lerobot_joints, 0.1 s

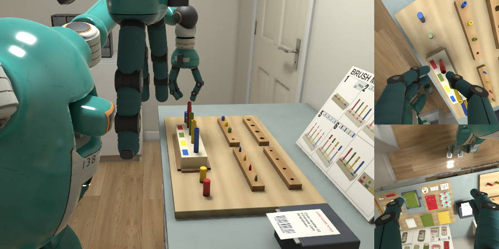R joints 130 104 -72 114 125 -115 -43, 321 -354 374, 0 0 -100, 0 100 0, 126, tips 0 -75 146, 12 74 147, -12 74 147. L joints 100 111 -78 131 -74 82 21, 333 362 172, 0 -1 -100, 93 -38 1, 31, tips 0 27 148, 12 -21 146, -12 -21 147. Torso joints 449. Base. Camera 378 -688 493, -3 93 -37, 100 4 1
{"right_j1.pos": 129.7, "right_j2.pos": 103.8, "right_j3.pos": -72.5, "right_j4.pos": 113.7, "right_j5.pos": 125.0, "right_j6.pos": -115.0, "right_j7.pos": -43.5, "right_grip.pos": 100, "right_thumb_x.pos": 0.0, "right_thumb_y.pos": -74.9, "right_thumb_z.pos": 145.6, "right_index_x.pos": 11.5, "right_index_y.pos": 73.6, "right_index_z.pos": 146.7, "right_middle_x.pos": -11.5, "right_middle_y.pos": 73.7, "right_middle_z.pos": 146.7, "left_j1.pos": 99.6, "left_j2.pos": 110.6, "left_j3.pos": -78.2, "left_j4.pos": 131.5, "left_j5.pos": -73.9, "left_j6.pos": 82.3, "left_j7.pos": 20.5, "left_grip.pos": 24, "left_thumb_x.pos": 0.0, "left_thumb_y.pos": 26.9, "left_thumb_z.pos": 147.6, "left_index_x.pos": 11.5, "left_index_y.pos": -20.7, "left_index_z.pos": 146.4, "left_middle_x.pos": -11.5, "left_middle_y.pos": -21.1, "left_middle_z.pos": 147.0, "t1.pos": 448.9, "forward.pos": 0.0, "left.pos": 0.0, "turn_left.pos": 0.0}

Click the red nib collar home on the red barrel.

{"right_j1.pos": 129.6, "right_j2.pos": 103.8, "right_j3.pos": -72.5, "right_j4.pos": 113.7, "right_j5.pos": 125.0, "right_j6.pos": -114.9, "right_j7.pos": -43.5, "right_grip.pos": 100, "right_thumb_x.pos": 0.0, "right_thumb_y.pos": -74.9, "right_thumb_z.pos": 145.6, "right_index_x.pos": 11.5, "right_index_y.pos": 73.6, "right_index_z.pos": 146.8, "right_middle_x.pos": -11.5, "right_middle_y.pos": 73.6, "right_middle_z.pos": 146.8, "left_j1.pos": 99.7, "left_j2.pos": 108.0, "left_j3.pos": -77.7, "left_j4.pos": 130.1, "left_j5.pos": -74.0, "left_j6.pos": 83.0, "left_j7.pos": 21.9, "left_grip.pos": 21, "left_thumb_x.pos": 0.0, "left_thumb_y.pos": 22.5, "left_thumb_z.pos": 145.4, "left_index_x.pos": 11.5, "left_index_y.pos": -20.8, "left_index_z.pos": 146.4, "left_middle_x.pos": -11.5, "left_middle_y.pos": -21.0, "left_middle_z.pos": 147.0, "t1.pos": 449.1, "forward.pos": -0.2, "left.pos": 0.1, "turn_left.pos": 0.0}
